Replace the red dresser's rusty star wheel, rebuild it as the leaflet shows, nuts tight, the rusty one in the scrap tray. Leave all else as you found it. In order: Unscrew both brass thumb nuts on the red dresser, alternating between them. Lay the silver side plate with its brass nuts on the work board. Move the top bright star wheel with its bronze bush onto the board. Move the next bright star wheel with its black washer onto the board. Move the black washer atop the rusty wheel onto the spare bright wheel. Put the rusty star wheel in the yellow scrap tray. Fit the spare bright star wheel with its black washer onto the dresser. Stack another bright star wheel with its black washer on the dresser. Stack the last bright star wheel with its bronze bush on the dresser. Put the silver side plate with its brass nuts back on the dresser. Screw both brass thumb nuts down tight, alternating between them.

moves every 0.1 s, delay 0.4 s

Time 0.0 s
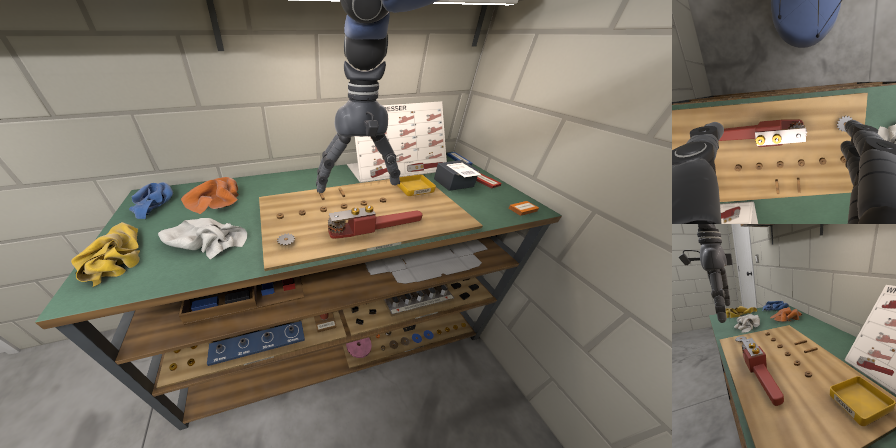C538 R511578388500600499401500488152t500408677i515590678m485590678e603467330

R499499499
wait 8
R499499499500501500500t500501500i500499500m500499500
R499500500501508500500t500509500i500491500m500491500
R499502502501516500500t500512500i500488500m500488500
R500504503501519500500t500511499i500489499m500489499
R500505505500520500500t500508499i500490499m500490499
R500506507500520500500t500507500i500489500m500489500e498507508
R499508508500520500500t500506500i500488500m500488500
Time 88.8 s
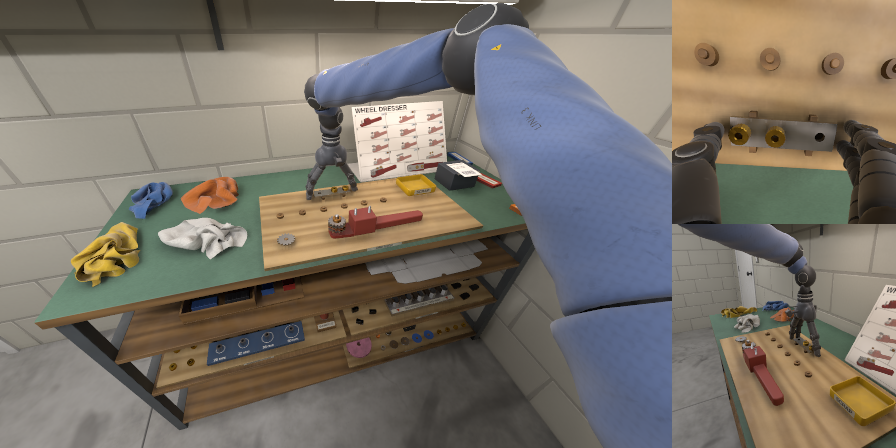C538 R493627460500600500404500472152t500408677i515589678m485586679e556512370

R499483498t500513500i500488500m500488500
R500480497t500512500i500488500m500488500
R500479494t500510500i500489500m500489500
R500481488500498500500t500507500i500489500m500489500
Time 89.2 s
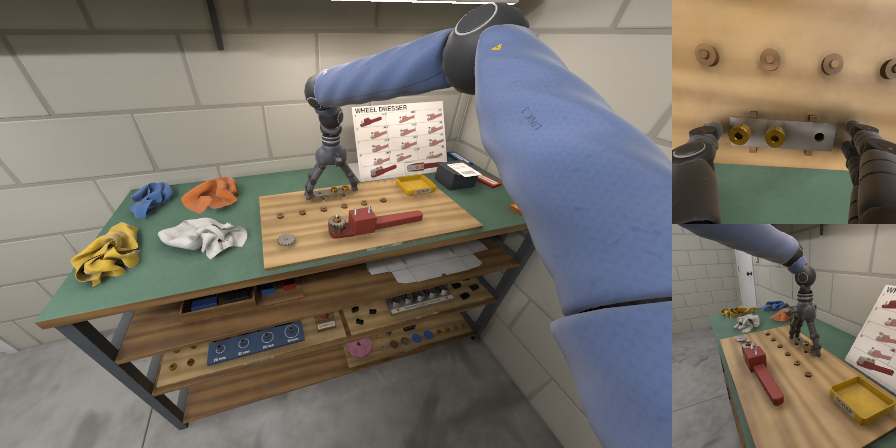C538 R493625460500600500404500472152t500408676i515590678m485591678e556511370

R501483481500489499500t500506500i500489500m500489500
R502484474500480499500t500506500i500489500m500489500e511479490
R502484467500476500500t500507500i500489500m500489500e516476488
R502485462500475500500t500507500i500489500m500489500e520477487
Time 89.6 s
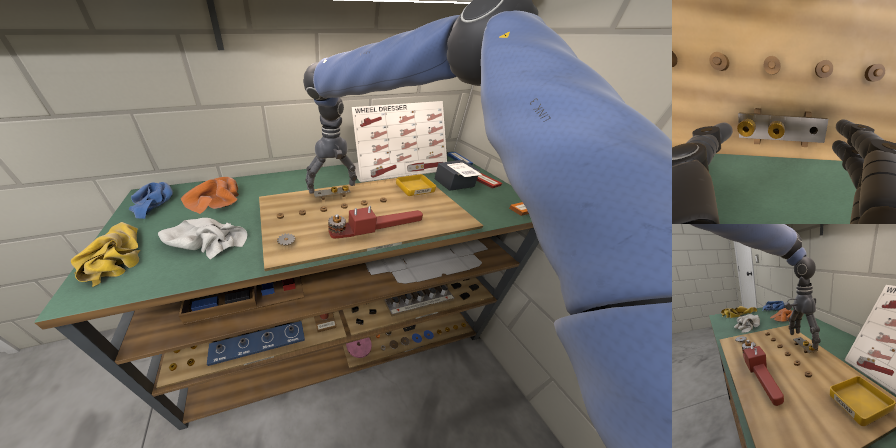C538 R493619459499600500404500472134t500421677i515577678m485577678e557507368

R503487459499475500500t500508500i500489500m500489500e523482488
R503488458499475500500t500508500i500489500m500489500e527491492
R503489460499475500500t500509500i500488498m500489499e525493492
R503489461499475500500t500509499i500488492m500488493
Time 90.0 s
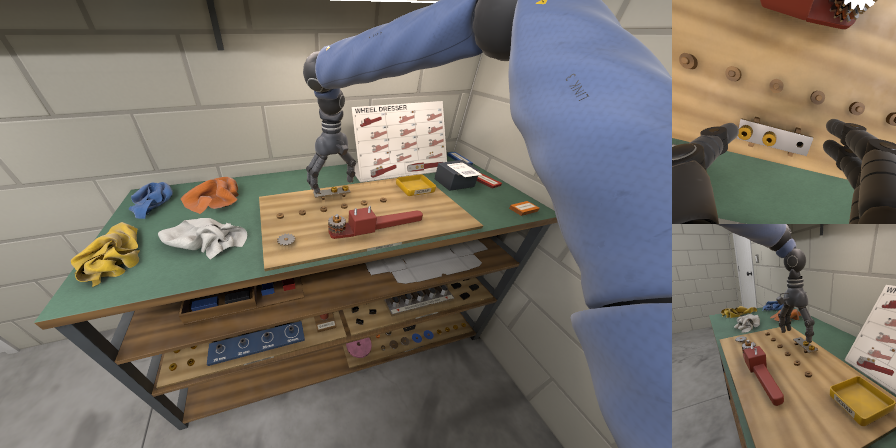C538 R494611447500600501416500446109t500430677i515562678m485562678e566495362

R502490462499475499500t500509500i500488487m500488488
R502493462499475499500t500509500i500494491m500489485
R502498464499475500500t500511495i500496493m500496493
R503501467499476500500t500512490i500497494m500498494e512491491
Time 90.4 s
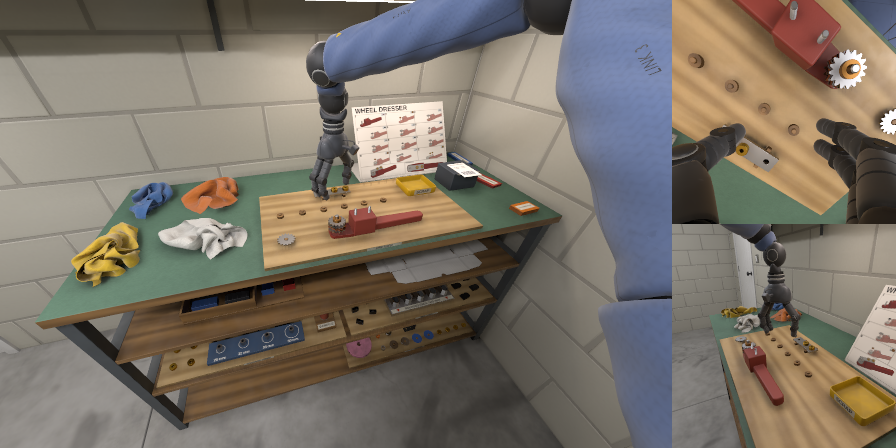C538 R496607432500600501438501421089t500439677i515550678m485550678e575490358

R502503471499475500500t500512486e507491492
R501503475499475500500t500509492i500499499m500498498
R501504480499475500500t500506501i500495498m500495498e507500498
R501505484499476500500t500499501i500500499m500500499e510510505
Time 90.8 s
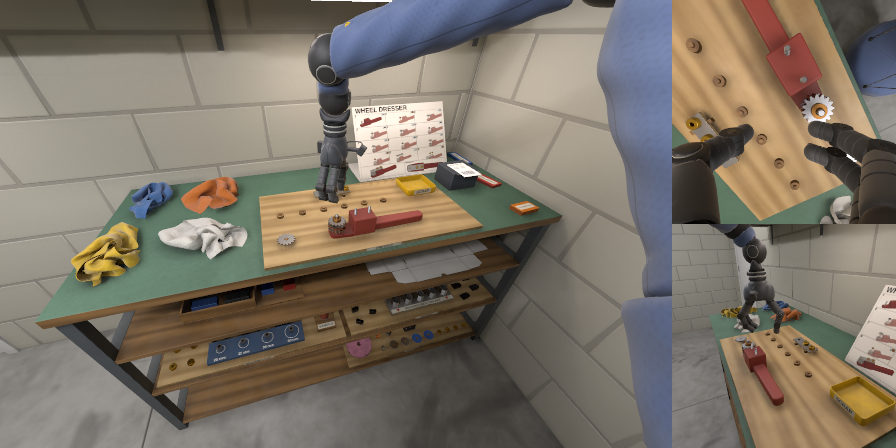C538 R497605415500600501476501403061t500453674i515537665m485536664e584483351

R500506490500481500500t500500496i500501500m500501500e508513507
R500506495500488500500t500499495i500502500
R499505497i500501500
R499503498500499499500t500500498
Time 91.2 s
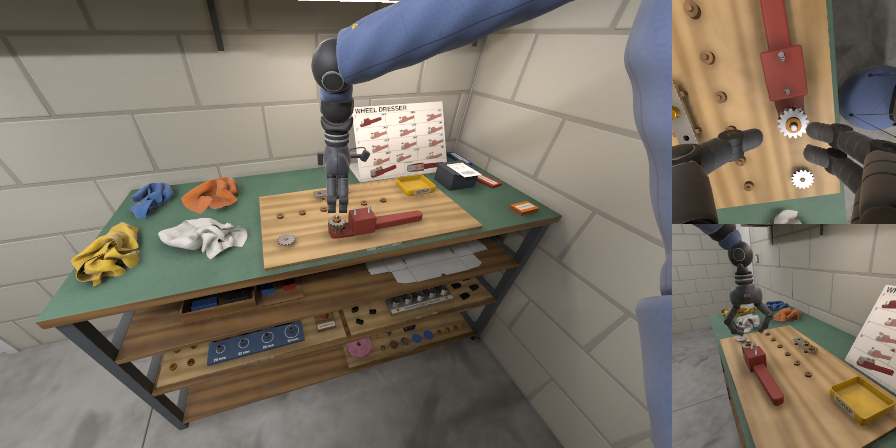C538 R498607406500600500508500400048t500464665i515535662m485534661e586480349

R499502499
R499501499500500500500
hold
hold
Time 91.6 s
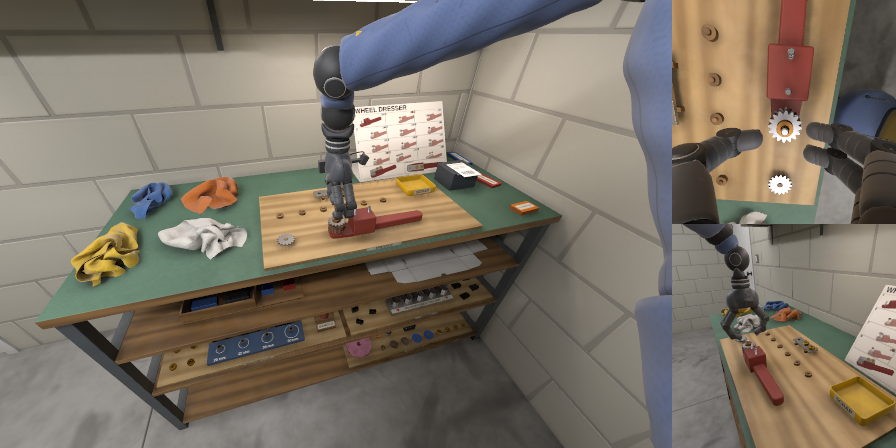C538 R498610403499600500528500404049t500463661i515535661m485535661e588483350

hold
R499504499
R499511500
R499516500
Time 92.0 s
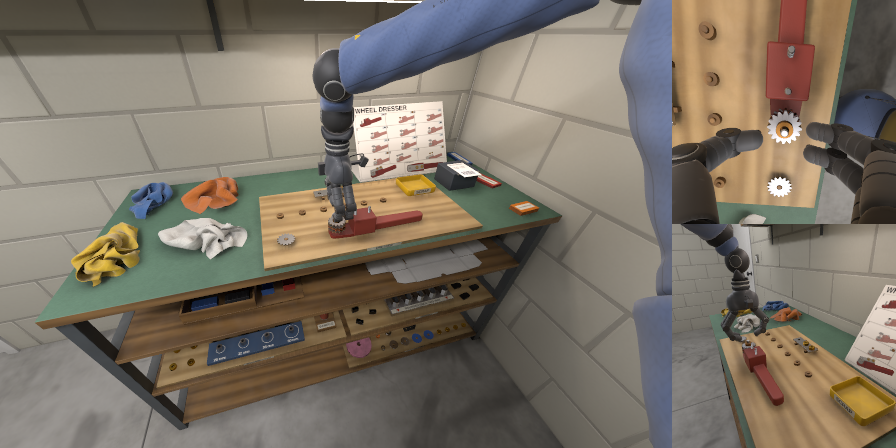C538 R498611403500600500528500404049t500464660i515535661m485535661e588484351

R499516500
R499513499
R499508499
R499504499
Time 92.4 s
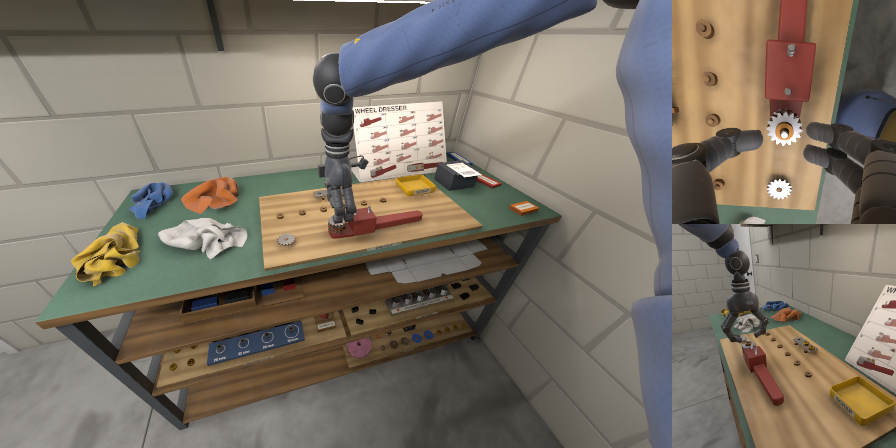C538 R498613403500600500528500404049t500464660i515535661m485535661e588485352

hold
hold
Rt500504499i500496499m500496499
Ri500495499m500495499
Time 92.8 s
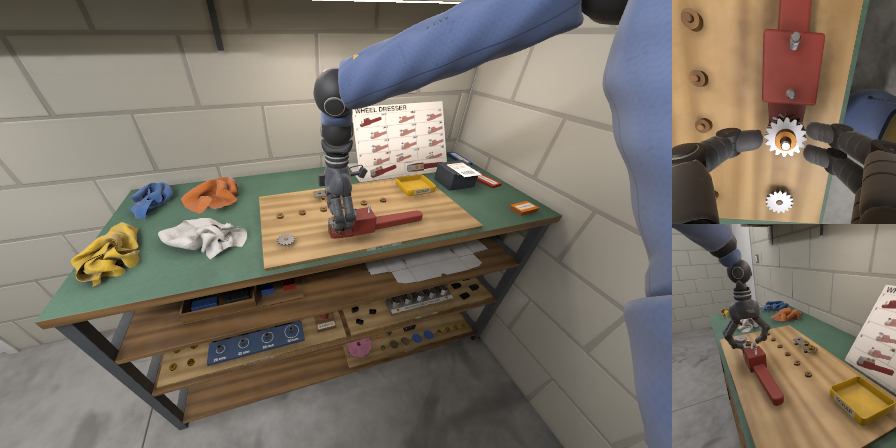C538 R498620404500600500528500404049t500464660i515535661m485535661e588489355

Rt500504499m500496499
Rt500504500i500495500m500500499
Rt500501500i500499500m500499500
Rt500503499i500498499m500497499
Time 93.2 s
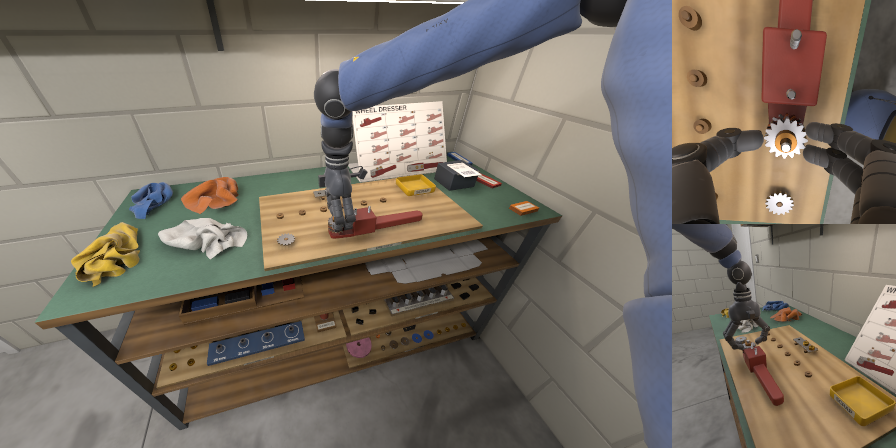C538 R498620404500600500528500404045t500466659i515533661m485533661e588489355

Rt500506498i500496498m500495499
Rt500507497i500494497m500494498
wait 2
R499492499
R499485498
R499479498e499489493
R498477498
R493479497
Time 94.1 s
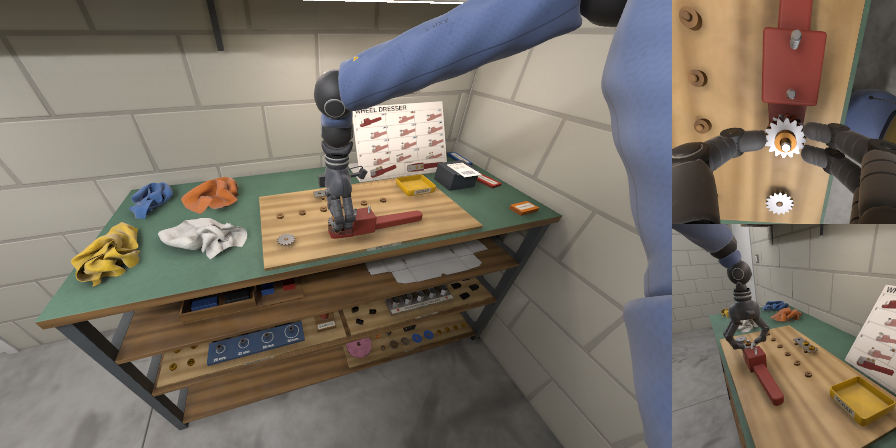C538 R498620404500600500528500404041t500468659i515531661m485532660e588489355

R488485496
R480490493
R473495491
R472502490
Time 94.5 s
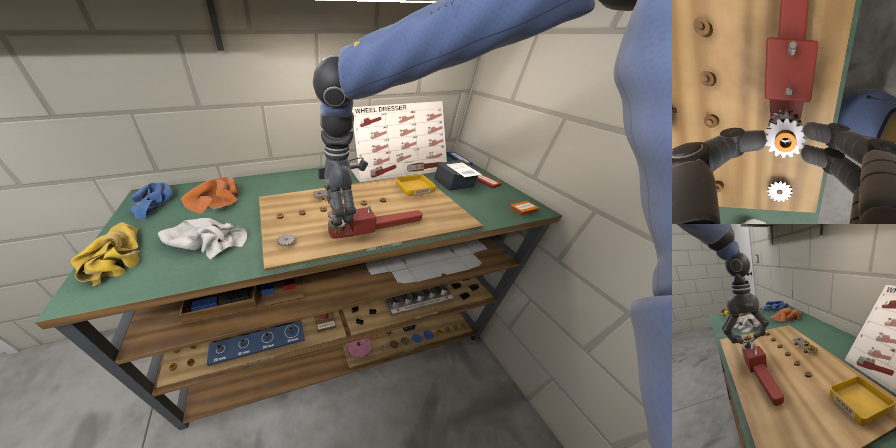C538 R498612403500600500528500404041t500468659i515531660m485532660e588484352

R475509491
R480518492e484511511
R485525494e486514512
R489530496e489518513
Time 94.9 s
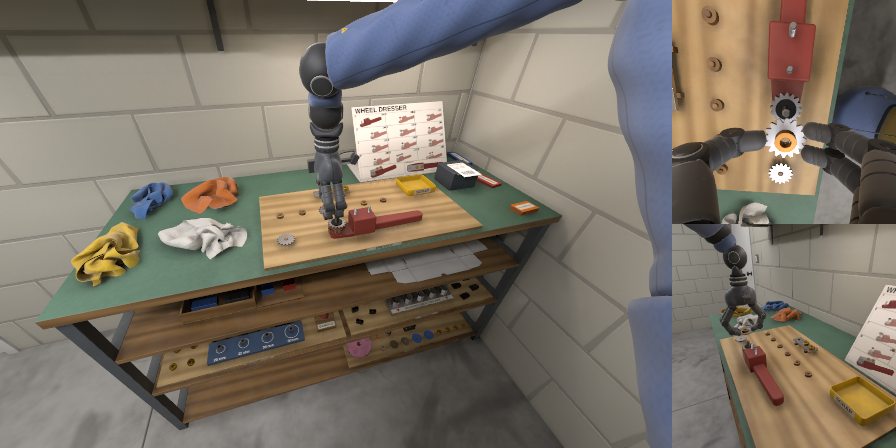C538 R490608401500600500528500404041t500468659i515531660m485532660e582483352

R492531497
R495527497
R497521498
R498514498
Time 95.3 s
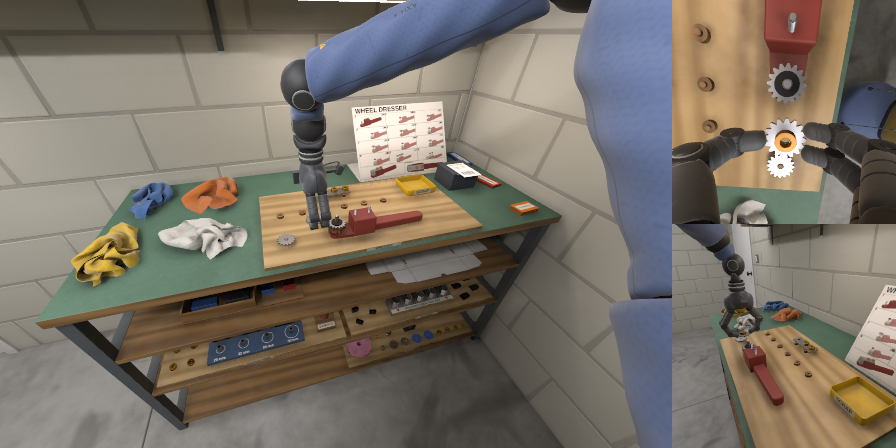C538 R482616398500600500528500404041t500468659i515531660m485532660e575486356

R499509498
R499503499
hold
hold
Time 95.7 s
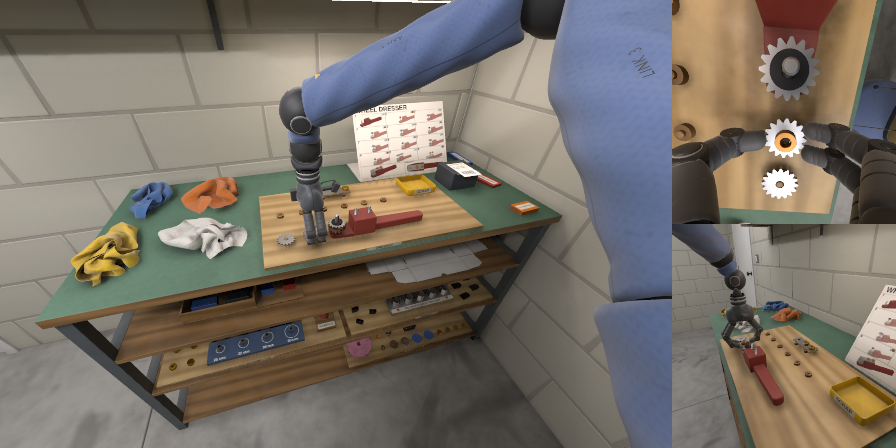C538 R480629397500600500528500404041t500468659i515531660m485532660e572494361

hold
Rt500504498i500497499m500497499
Rt500500499i500499500m500499500
Rt500498500i500502500m500502500
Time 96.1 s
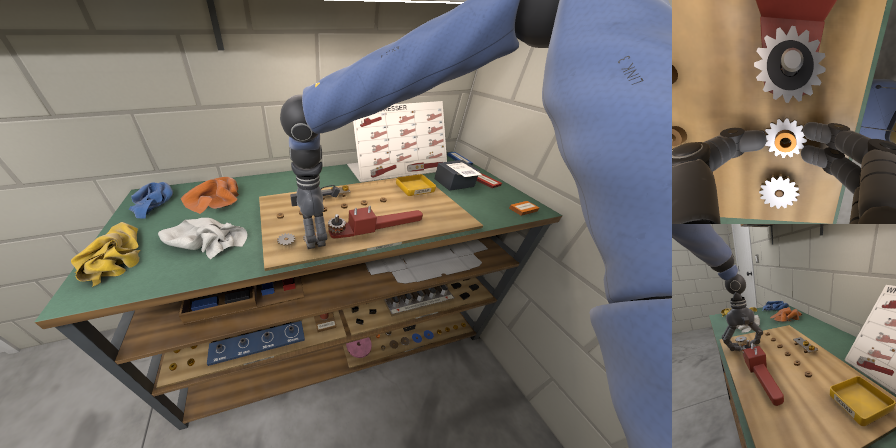C538 R479631397500600500528500404041t500468659i515531660m485532660e572495361

Rt500497500i500503500m500503501
Rt500496501i500504501m500504502
Rm500502501
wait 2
Rm500501500
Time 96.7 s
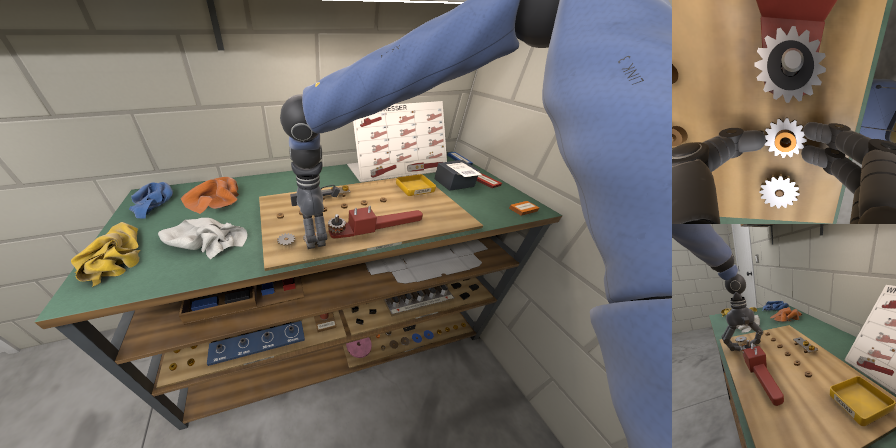C538 R479631397500600500528500404044t500466659i515532660m485533660e572495361

R499498499
R499494499
R499488499
R499478498
R500468498e501483490
R501464499e501480488
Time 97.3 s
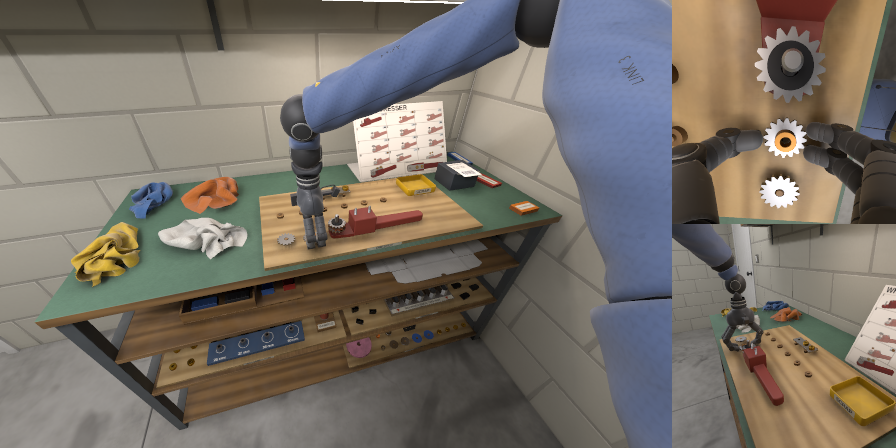C538 R479630397500600500528500404049t500463660i515535661m485535661e572495361

R502465499
R506471501
R512477504
R520484506
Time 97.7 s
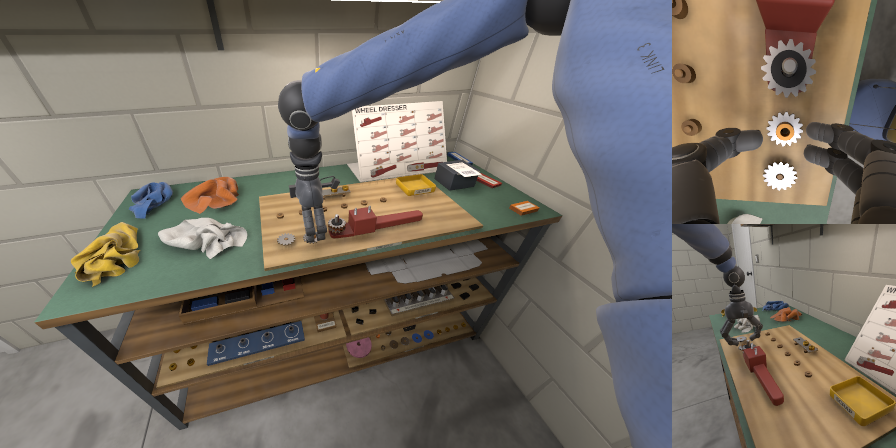C538 R480620397500600500528500404049t500463660i515535661m485535661e574487357

R528490507
R530496508e520499495
R527499508
R519501506
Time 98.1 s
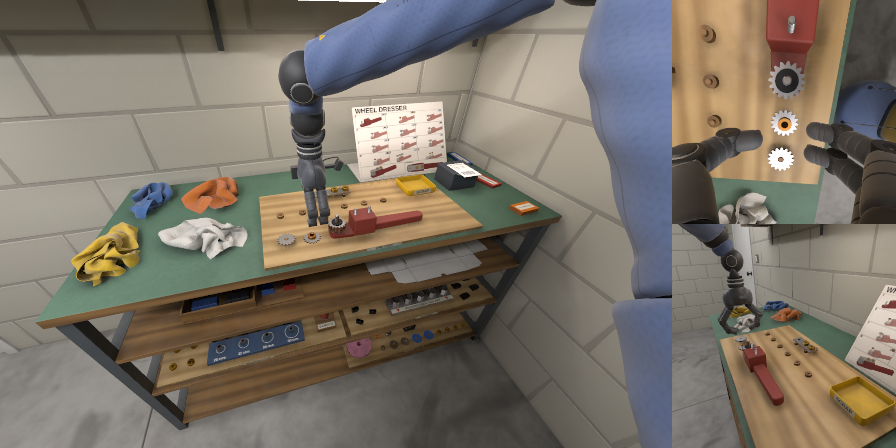C538 R483610399500600500528500404049t500463660i515535661m485535661e577483354

R512504503
R506505501
R502504500
R500502499
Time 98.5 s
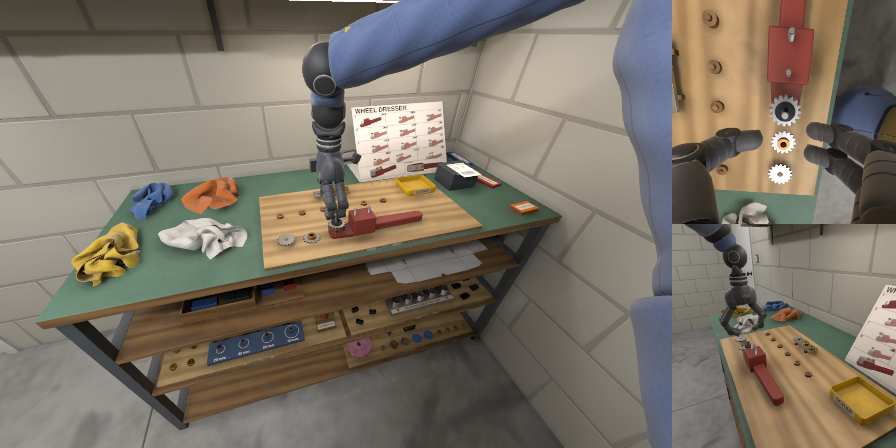C538 R494608402499600500528500404049t500463660i515535661m485535661e586482351

R499501499
R499500499
R499500499
hold
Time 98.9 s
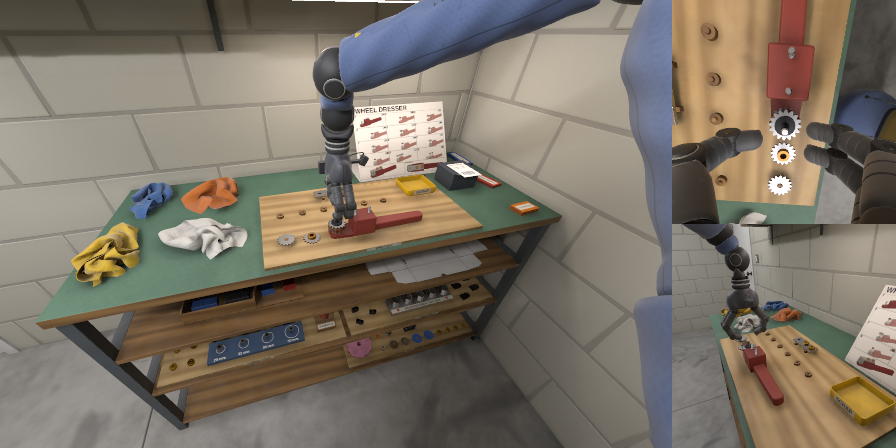C538 R498610403500600500528500404049t500463660i515535661m485535661e588484351

hold
hold
R499505499
R499513499
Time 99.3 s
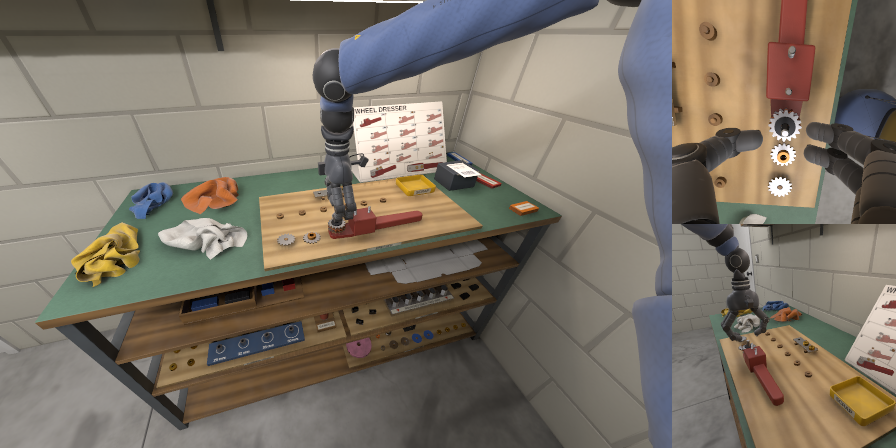C538 R498611403500600500528500404049t500463660i515535661m485535661e588484351

R499519499
R499520500
R499516499e496509506
R499511499e497506504
R499504499e499505503
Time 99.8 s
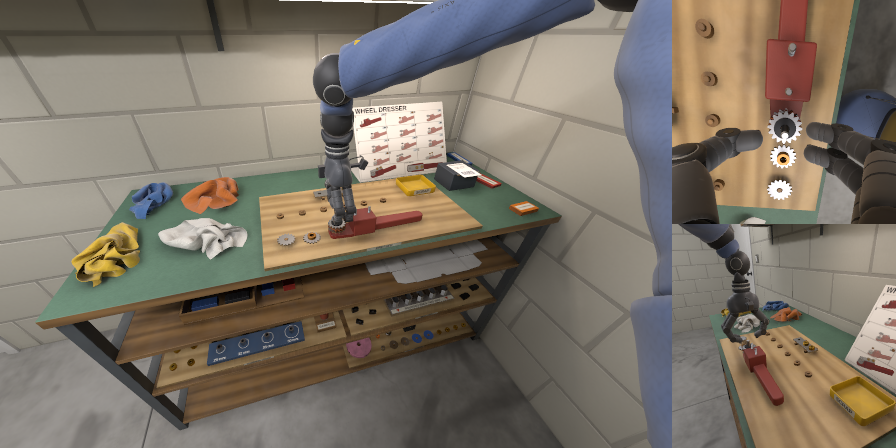C538 R498615404500600500528500404049t500463660i515535661m485535661e588487354

hold
hold
Rt500504499i500496499m500496499
Rt500505499i500495499m500495499
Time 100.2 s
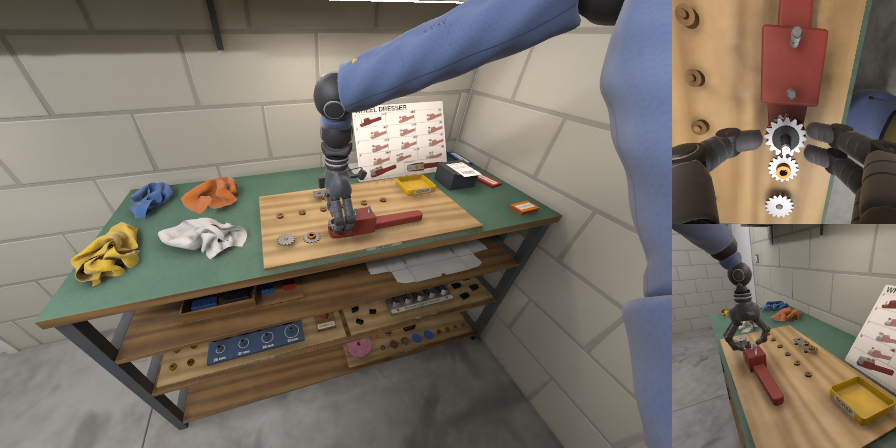C538 R498621403500600500528500404049t500463660i515535661m485535661e587489355

hold
Rt500504499i500494499m500499499
Ri500500499
Rt500504499i500498499m500497499
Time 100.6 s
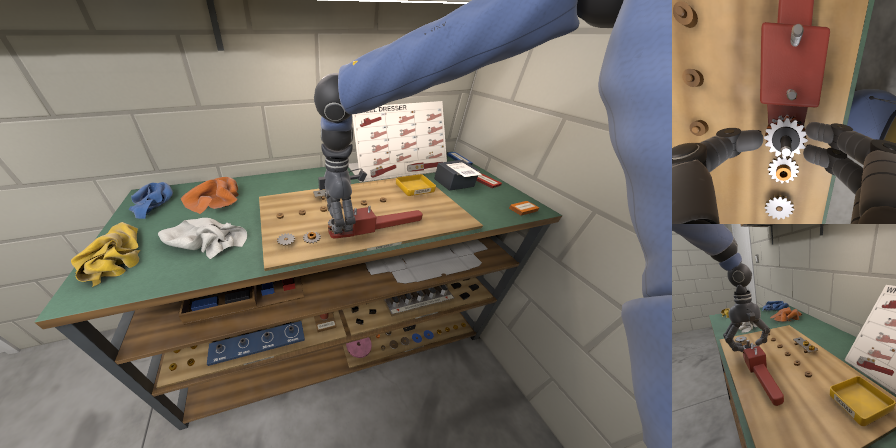C538 R498622404500600500528500404044t500466659i515532661m485533661e587489355

Rt500506498i500496498m500495499
Rt500507497i500493498m500493498
hold
hold
R499492499
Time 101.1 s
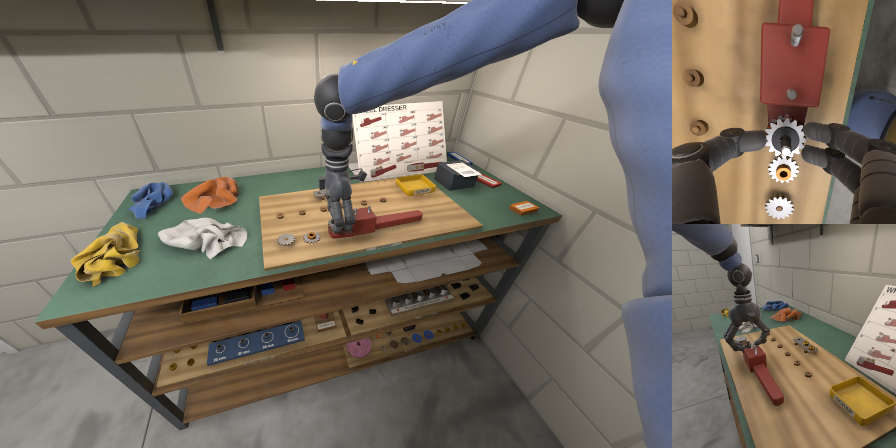C538 R498622404500600500528500404041t500468659i515532660m485532660e587489355

R499486499
R499479498
R499476499
R498476501
R496481503
R491486508
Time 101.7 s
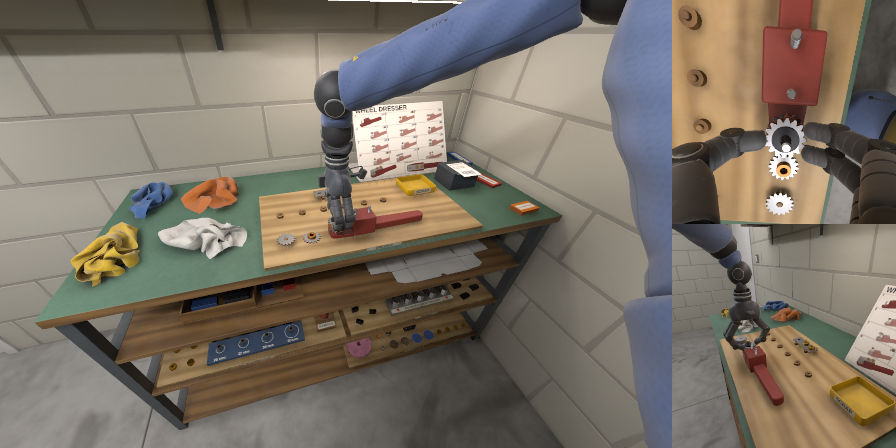C538 R498618403500600500528500404041t500468659i515531661m485532660e588487353

R486490515
R480495523e472502509
R476501529e465506512
R472506534
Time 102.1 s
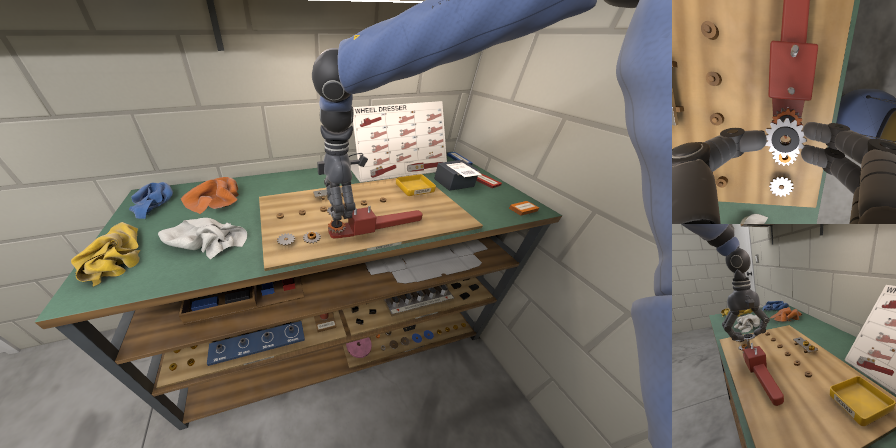C538 R497610405500600500528500404041t500468659i515531661m485532660e588484352

R470510537
R468513539
R468515539
R469515538e456529518
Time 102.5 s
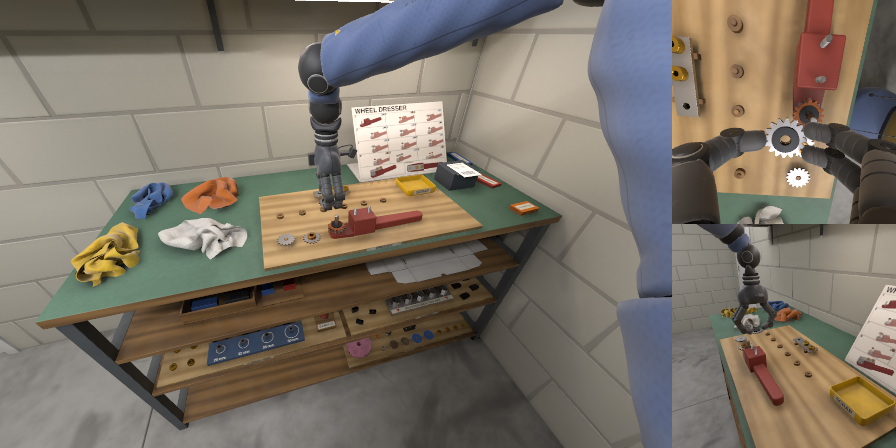C538 R490609414500600499528499404041t500468659i515531661m485532660e577485354

R471514536e459534518
R475513532e462532514
R478513528
R481512522
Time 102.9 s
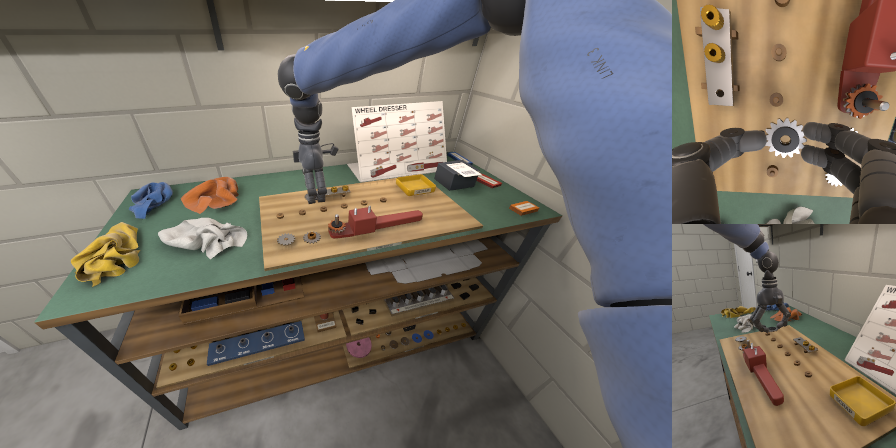C538 R475615433500600499528499404041t500468659i515531661m485532660e553496363

R486514516
R491515510
R495516505
R499512502
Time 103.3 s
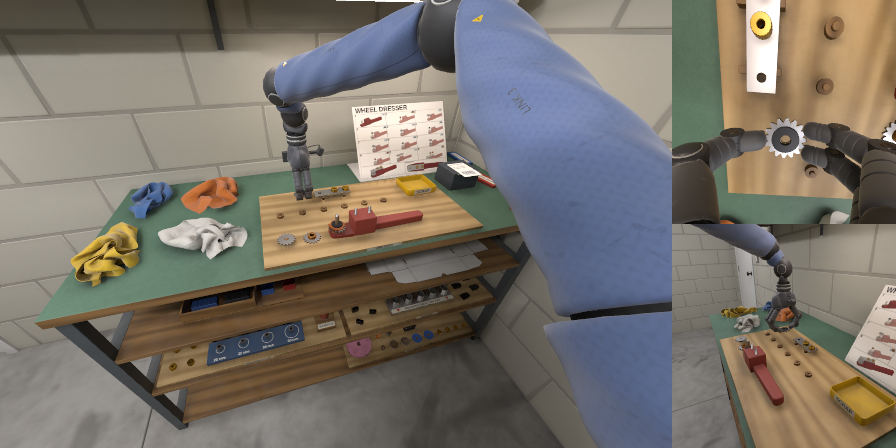C538 R466621445500600499528499404041t500468659i515531661m485532660e541504366

R500509499
hold
hold
R499498499
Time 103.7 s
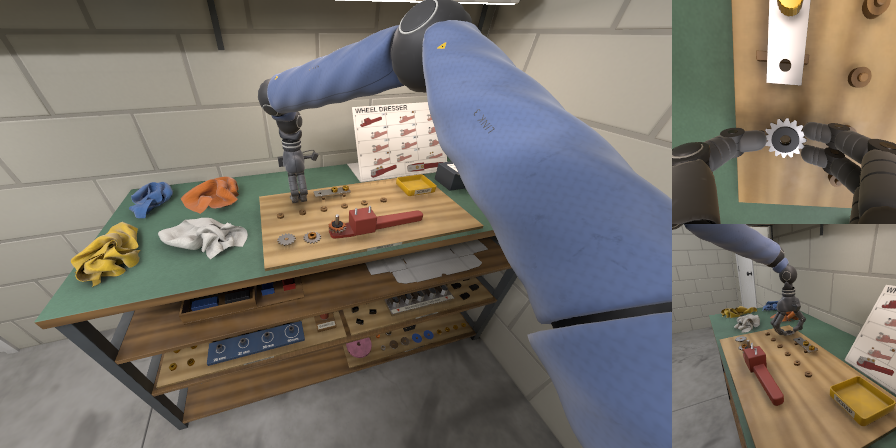C538 R462629450500600499528499404041t500468659i515531661m485532660e534512369

hold
Rt500506498i500495498m500495499
Rt500502499i500498499m500498499
Rt500499500i500501500m500501500
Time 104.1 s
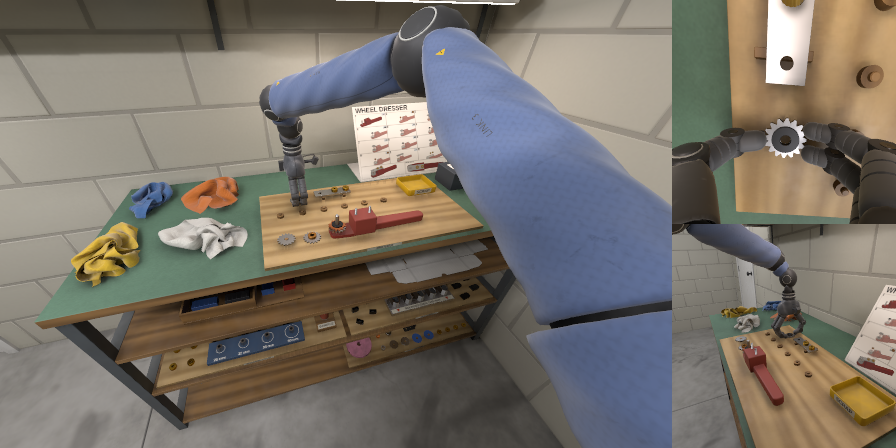C538 R462631450500600500528500404041t500468659i515531661m485532660e535513369

Rt500498500i500502500m500503500
Rt500496500i500504501m500504502
R500498499t500496501m500503501
hold
Ri500501500
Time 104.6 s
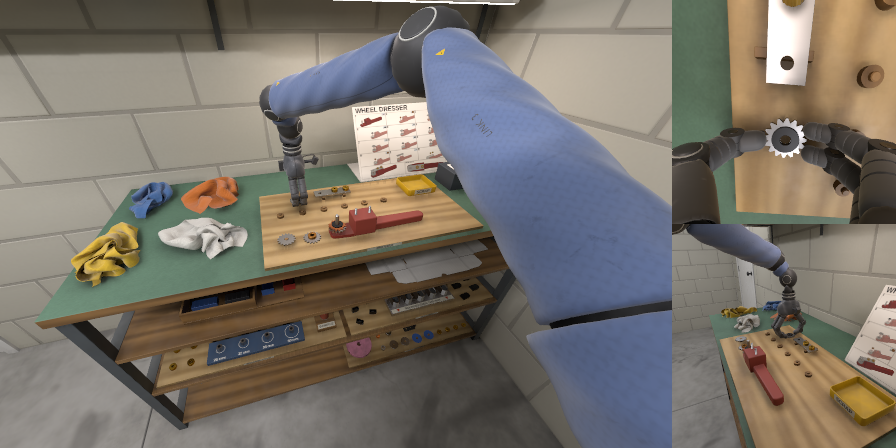C538 R462631450500600500528500404042t500468659i515531661m485532660e535513369

hold
hold
R499497498
R500492497
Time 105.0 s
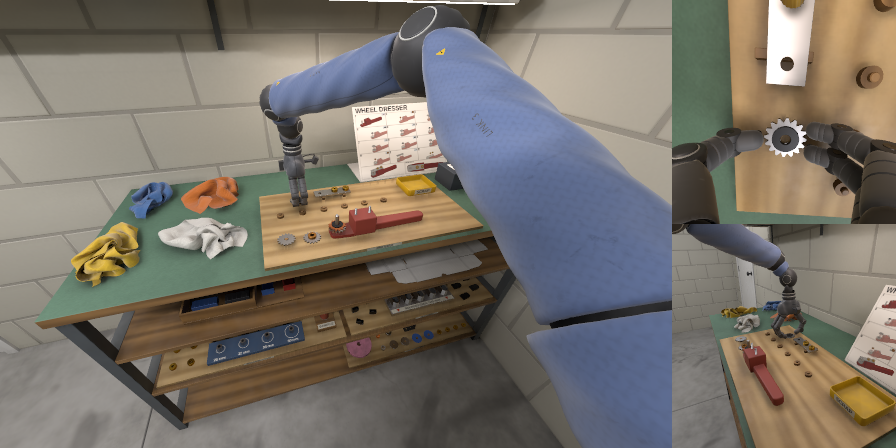C538 R462631451500600500528500404050t500464660i515535661m485536662e535513369

R502486495
R507481489
R512478481
R519477473
R525478466
R528478462
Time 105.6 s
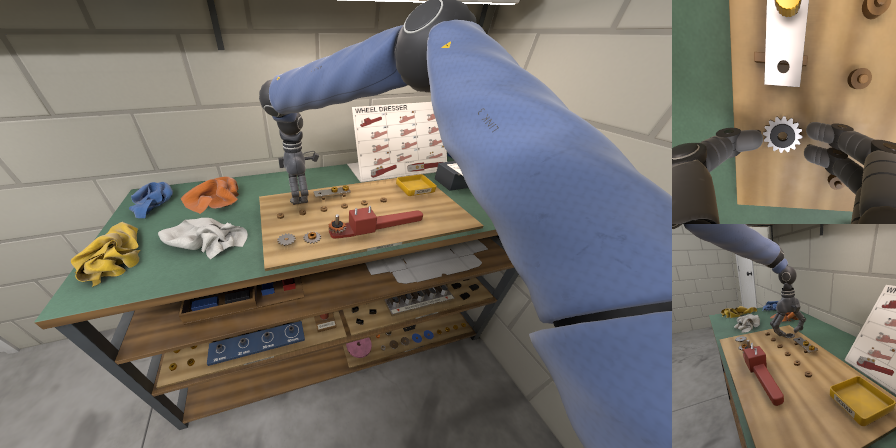C538 R464626448500600500528500404050t500463660i515535661m485536662e538509368

R529479461e541478489
R529480460e539479487
R530482460
R529485461
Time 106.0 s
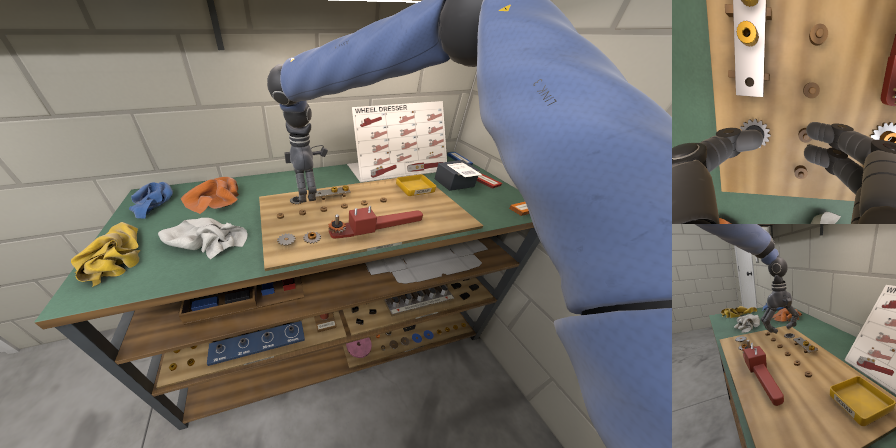C538 R473617436500600501528501404050t500463660i515535661m485536662e556499364

R527488463
R524493467
R521497470
R516499476e519497493
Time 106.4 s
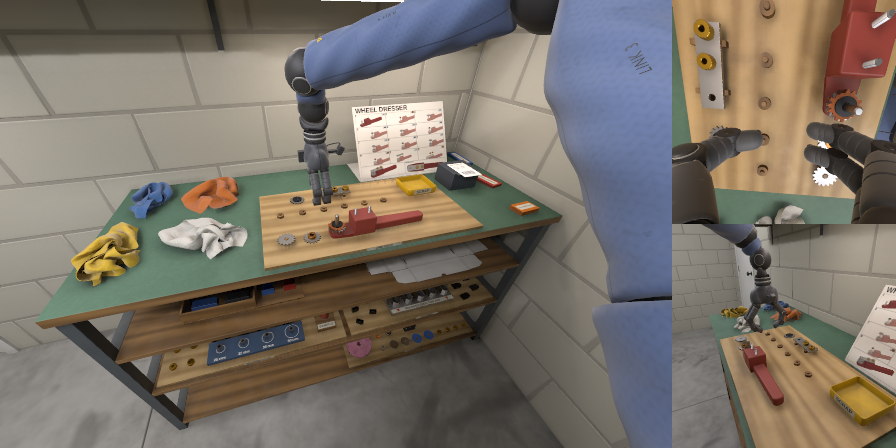C538 R485610421499600501528502404050t500463660i515535661m485536662e570491360

R513500481
R508503487
R505505492
R502505496
